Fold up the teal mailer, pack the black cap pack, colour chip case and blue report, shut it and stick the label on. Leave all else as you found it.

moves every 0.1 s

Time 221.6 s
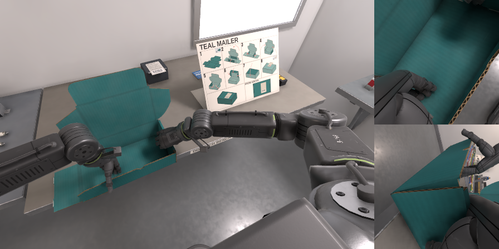C549 R478639347478583551409501459007t511530603i517550604m504550604r490551601l476552592e578586320 L439635310513586450514449415081t513510603i518411604m504411605r490410602l477413586e384573259

R501503502500497506500r500498500
R501503502
R501502502500497506500
R501501502r500497499 Lm501485497
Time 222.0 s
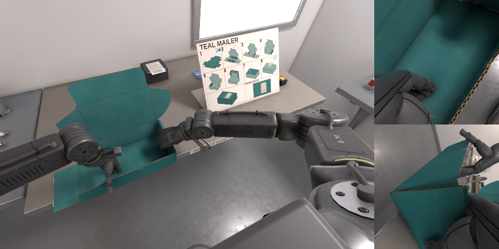C549 R478638347476583550409499459007t512530603i517550604m504550604r490551601l476552592e578586319 L439635310513586450514449415081t513512603i518411604m504411605r490410602l477413586e384573259

Lt500499501
hold
Rt504530484 Lt500498501m500484498
Lt500496501
Rt503530484 Lt500495502m500484498
hold
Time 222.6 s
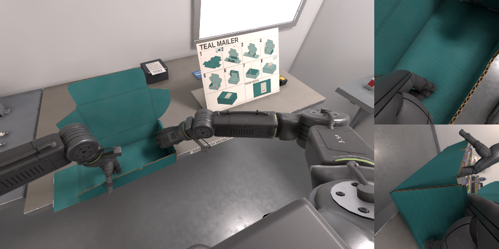C549 R478638347475583550409498458006t513531603i517550604m504551604r490551601l476552592e579586319 L439635310513586450514448415081t513512603i518411604m503411605r490410602l477413586e384573259

Lt500497501m500484497
Rr500496499 Lt500496501
R500504500502497501500
R499506500503498498500t502527485i500489495
R499507500503498498500t501524488i500491497m500496499r500497499
